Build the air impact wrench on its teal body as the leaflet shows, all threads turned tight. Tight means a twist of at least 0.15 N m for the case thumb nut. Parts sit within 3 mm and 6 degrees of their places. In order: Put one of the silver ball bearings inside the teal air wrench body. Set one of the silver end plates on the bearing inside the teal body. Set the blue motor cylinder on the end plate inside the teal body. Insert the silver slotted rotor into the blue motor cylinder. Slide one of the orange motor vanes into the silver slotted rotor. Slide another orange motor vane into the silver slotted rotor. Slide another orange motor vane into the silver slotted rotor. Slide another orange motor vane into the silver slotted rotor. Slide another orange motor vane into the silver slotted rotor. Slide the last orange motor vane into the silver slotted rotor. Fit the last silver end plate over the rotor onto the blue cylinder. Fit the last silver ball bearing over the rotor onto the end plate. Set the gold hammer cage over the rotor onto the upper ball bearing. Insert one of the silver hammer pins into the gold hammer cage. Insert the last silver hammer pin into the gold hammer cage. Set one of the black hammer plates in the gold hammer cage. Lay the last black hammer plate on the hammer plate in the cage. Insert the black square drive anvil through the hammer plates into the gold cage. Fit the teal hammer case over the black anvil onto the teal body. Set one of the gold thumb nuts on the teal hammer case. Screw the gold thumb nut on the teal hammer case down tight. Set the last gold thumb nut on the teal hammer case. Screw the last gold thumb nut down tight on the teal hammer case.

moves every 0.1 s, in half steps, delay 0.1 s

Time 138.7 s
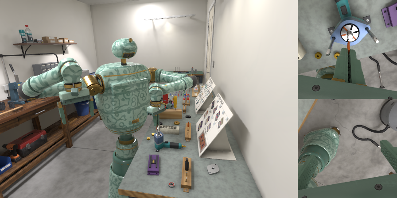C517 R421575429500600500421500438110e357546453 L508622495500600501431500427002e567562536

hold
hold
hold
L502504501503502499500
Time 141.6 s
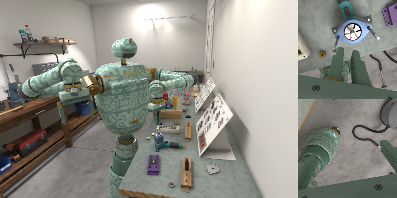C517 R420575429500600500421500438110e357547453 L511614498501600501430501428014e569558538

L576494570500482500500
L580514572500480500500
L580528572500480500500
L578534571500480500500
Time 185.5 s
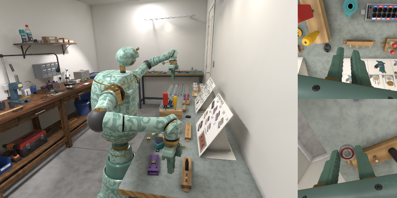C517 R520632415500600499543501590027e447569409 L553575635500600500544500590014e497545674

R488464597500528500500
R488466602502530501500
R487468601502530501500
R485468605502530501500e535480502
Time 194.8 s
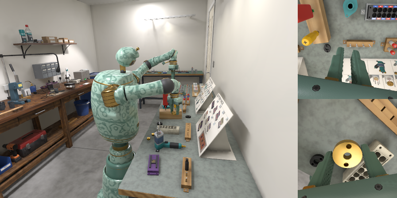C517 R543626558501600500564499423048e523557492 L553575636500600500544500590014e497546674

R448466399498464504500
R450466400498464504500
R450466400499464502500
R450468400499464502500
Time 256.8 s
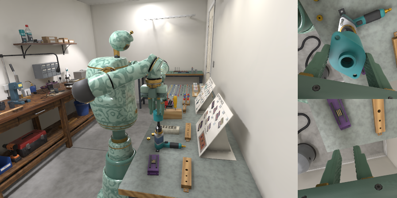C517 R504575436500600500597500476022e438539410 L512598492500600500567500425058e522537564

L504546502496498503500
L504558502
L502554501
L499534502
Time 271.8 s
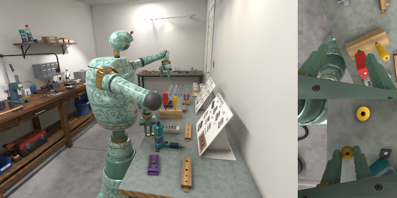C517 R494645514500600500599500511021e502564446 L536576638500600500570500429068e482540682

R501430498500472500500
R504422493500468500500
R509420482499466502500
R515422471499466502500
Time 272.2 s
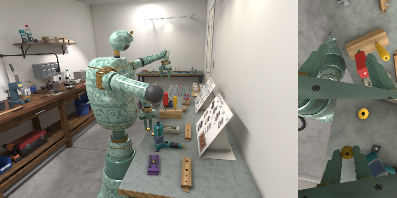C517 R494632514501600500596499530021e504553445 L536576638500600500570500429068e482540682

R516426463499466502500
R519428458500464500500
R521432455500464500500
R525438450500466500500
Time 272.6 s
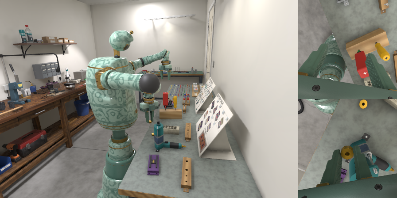C517 R498616506500600500585500553021e498539436 L536576638500600499570500429068e482540682

R529450443499466502500
R533464436499464502500
R532484433500464500500
R529504439498466499500
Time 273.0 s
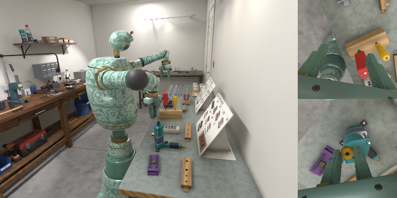C517 R504605494500600500568500573021e485534425 L536576638500600499570500429068e482540682

R521526455498470499500
R514536473498474499500
R506528488498484499500
hold
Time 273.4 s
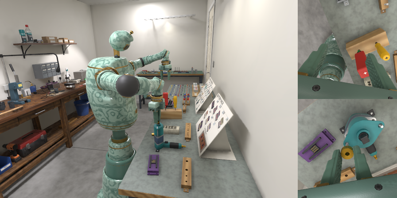C517 R509609484500600500550500587021e477539420 L536576638500600500570500429068e482540682

hold
R497498501
hold
hold
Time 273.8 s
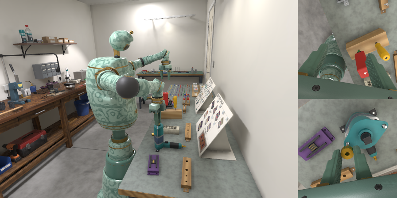C517 R509610483500600499548500588021e477540420 L536576638500600500570500429068e482540682

R498506504502500501500
R495512506
R495514504
R499514502
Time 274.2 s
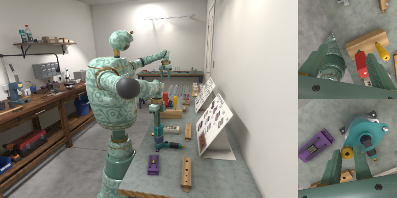C517 R508612484500600500548500588021e477540420 L536576638500600500570500429068e482540682

R500514500
R498512499
R498508499
hold
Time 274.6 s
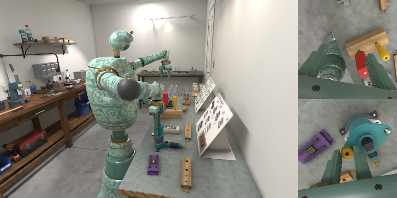C517 R509614484500600500548500588021e478542420 L536576638500600500570500429068e482540682

hold
R499504502502544501500
R499504502502586501500
R499504502500604500500
R499504502500606500500
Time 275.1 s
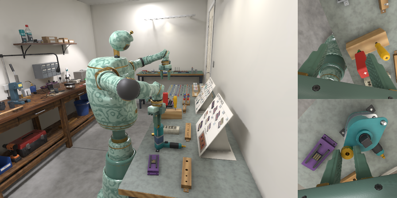C517 R509615484500600500572500570021e478541420 L536576638500600500570500429068e482540682

R499504502502606501500
R499504502502606501500
R499504502500606500500
R499504502500606500500
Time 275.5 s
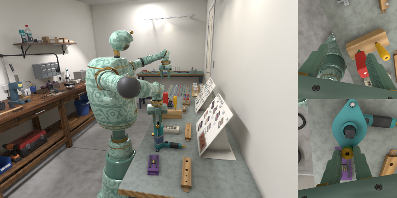C517 R508615484500600501600500500021e478540420 L536576638500600500570500429068e482540682

R499504502500606500500
R499504502502606501500
R499504502502606501500
R499504502500608500500e506488505
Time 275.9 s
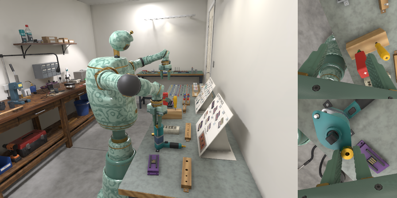C517 R508615484500600500572500430021e479538421 L536576638500600500570500429068e482540682

R499504502500606500500
R499502502502606501500
R499502502502606501500
R499502502500606500500
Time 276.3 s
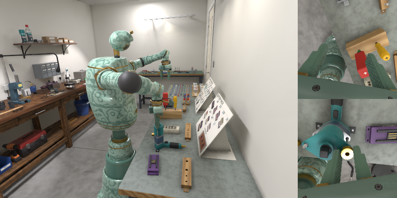C517 R508615484500600500502500400021e479535422 L536576638500600500570500429068e482540682

R499502502500606500500
R499502502502606501500
R499502502502606501500
R499502502500600500510
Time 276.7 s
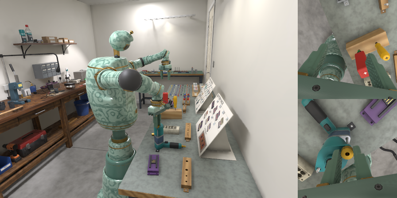C517 R508615484500600500431500427021e480533422 L536576638500600500570500429068e482540682

R499502502500564500508e504488505
hold
R500500500501504498500
R500500500
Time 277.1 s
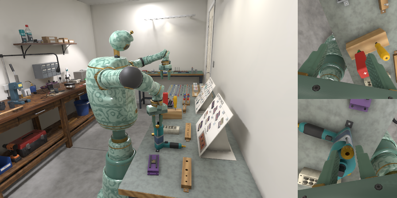C517 R508615484500600500406500467029e481531423 L536576638500600500570500429068e482540682

R500496500500500500500
R500492500500498500500
R500492500500484500500
R498496499500466500500
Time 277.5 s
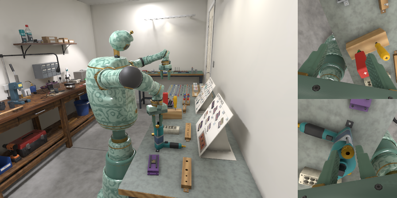C517 R509614484500600501406500467029e480530423 L536576638500600500570500429068e482540682

R498500499500436500500
R500500500500408500500
R500500500500394500500
R500500500500392500500
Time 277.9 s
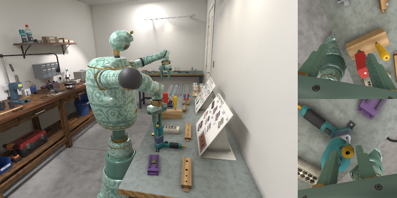C517 R509614484500600501429500429029e480532422 L536576638500600500570500429068e482540682

R497500501500394500500
R498498499500394500500
R500498500500392500500
R500500500501392498500
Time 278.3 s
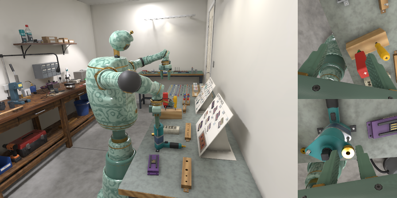C517 R508614484500600501501501400029e479535421 L536576638500600500570500429068e482540682

R500500500501392498500
R500500500498392499500
R498500499498392499500
R500500500500392500500
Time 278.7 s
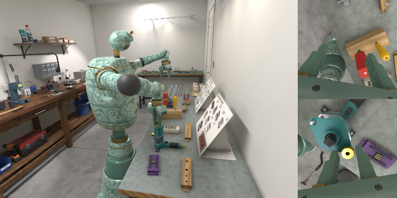C517 R508614484500600501573501431029e478538421 L536576638500600500570500429068e482540682

R500500500500392500500
R498500499500392500500
R498498499500394500500
R500498500500394500500e500506500
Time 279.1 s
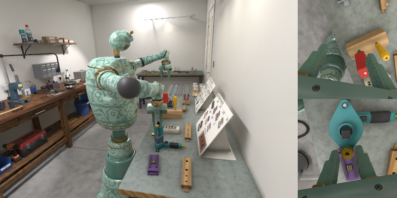C517 R508614484500600501600500504029e478541420 L536576638500600500570500429068e482540682

R500500500501392498500
R500500500501392498500
R498500499500394500500
R498500499500392500500
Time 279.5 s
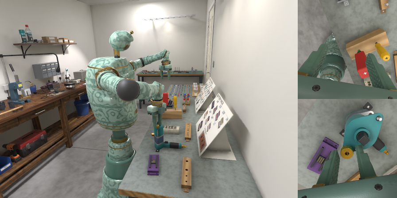C517 R509614484500600501567499574029e477543420 L536576638500600500570500429068e482540682

R500500500500392500500
R500500500500392500500
R500498500501392498500e496504498
R498500499501394498500
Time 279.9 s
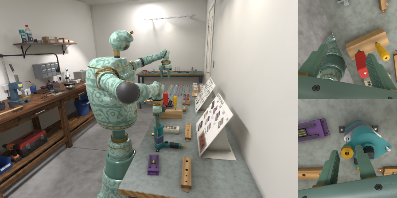C517 R509614484499600501493499600029e477545420 L536576638500600500570500429068e482540682

R500500500500392500500
R500500500500392500500
R500498500500394500500
R498498499500400500500
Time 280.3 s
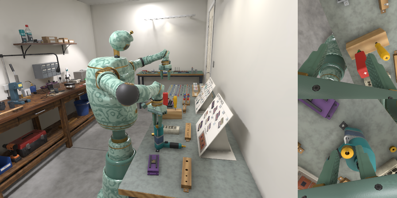C517 R509614484500600501424499564029e476547419 L536576638500600500570500429068e482540682

R498502499500422500500
R498504499500450500500
R500502500500476500500
hold
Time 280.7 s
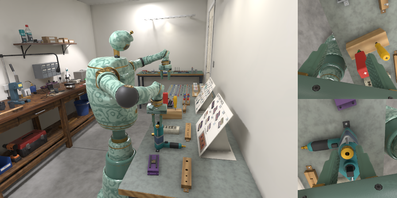C517 R508614484500600501401500512029e476549419 L536576638500600500570500429068e482540682

hold
hold
R500500500500500500471
hold
R500500500
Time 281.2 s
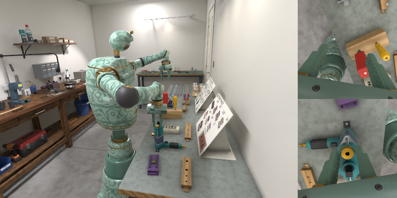C517 R508614484499600501400499509021e476549419 L536576638500600500570500429068e482540682

hold
R500500500500526500500
R500500500500570500500
R500500500500600500500
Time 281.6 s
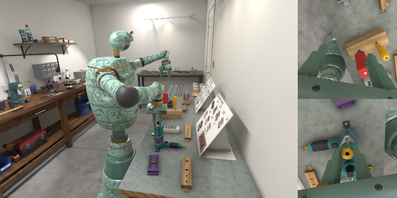C517 R508614484499600501403499523021e476549419 L536576638500600500570500429068e482540682

R500500500500612500500
R500500500500612500500e505480503
R500500500500612500500
R500500500500614500500
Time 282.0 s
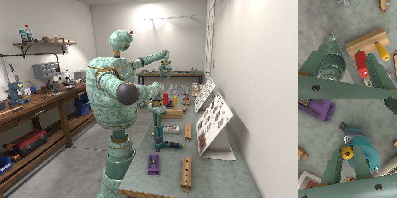C517 R509615484500600501450499587021e476547419 L536576638500600500570500429068e482540682

R500500500500612500500
R499500502500612500500
R499500502500612500500
R499500502500612500500
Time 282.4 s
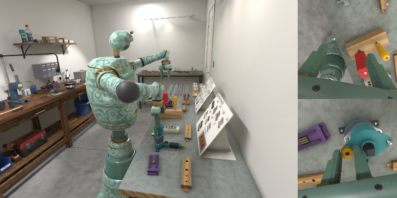C517 R509615484500600501531499595021e477544420 L536576638500600500570500429068e482540682

R499500502500614500500
R499498502500612500500
R499498502500614500500
R499498502500614500500
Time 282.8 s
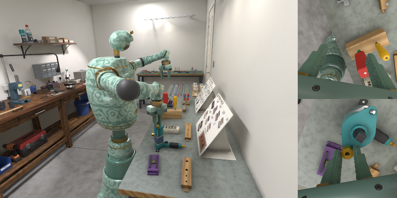C517 R508615484500600501591500541021e477542420 L536576638500600500570500429068e482540682

R499498502502612501500e504482505
R499498502502612501500
R499498502500614500500
R499498502500612500500
